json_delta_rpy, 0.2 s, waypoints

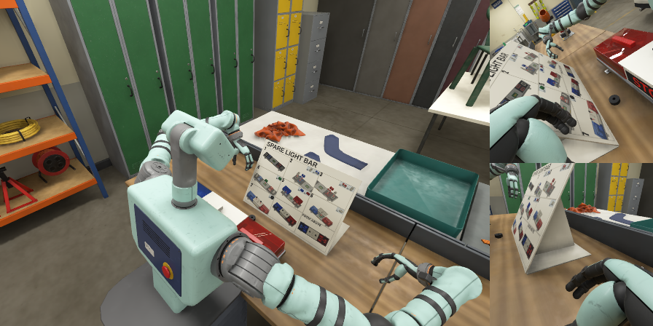R 439 -453 58, -45 54 -71, 76 64 0, 49, tips 12 8 105, 18 70 106, 3 70 105. L 452 173 162, -21 -1 -98, -16 99 2, 55, tips 13 -6 105, 18 -72 105, 3 -73 105. Base. Camera -182 -464 806, 59 57 -57, 69 -72 -1

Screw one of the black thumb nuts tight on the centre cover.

{"right": {"position": {"x": 0.1, "y": 0.4, "z": -0.3}, "thumb": {"thumb_x": 0.1, "thumb_y": 0.0, "thumb_z": 0.0}, "index": {"index_x": 0.0, "index_y": 0.1, "index_z": 0.0}, "middle": {"middle_x": 0.0, "middle_y": 0.1, "middle_z": 0.0}}, "left": {"position": {"x": 36.1, "y": 28.9, "z": -9.9}, "rotation": {"roll": 0.3, "pitch": -1.5, "yaw": 3.9}, "thumb": {"thumb_x": 0.0, "thumb_y": 0.2, "thumb_z": 0.0}, "index": {"index_x": 0.0, "index_y": 0.1, "index_z": 0.0}, "middle": {"middle_x": 0.0, "middle_y": -0.5, "middle_z": -0.2}}, "base": {"forward": 0.1, "left": 0.1, "turn_left": 0.0}}
